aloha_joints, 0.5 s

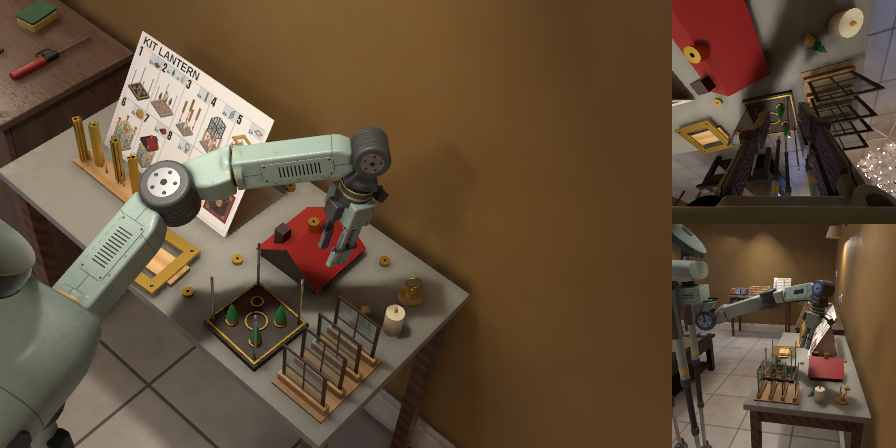R joints 1 108 88 57 68 113 -32, 724 -295 210, -20 13 -97, -50 -87 -1, 35. Torso joints 618. Base. Camera -267 -681 1504, 61 24 -75, 45 -89 8
[0.012, 1.889, 1.539, 1.001, 1.193, 1.978, -0.559, 0.29, 0.618, 0.000, 0.000, 0.000]

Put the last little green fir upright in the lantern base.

[0.012, 1.891, 1.538, 1.005, 1.192, 1.978, -0.563, 0.29, 0.618, 0.088, 0.073, -0.078]
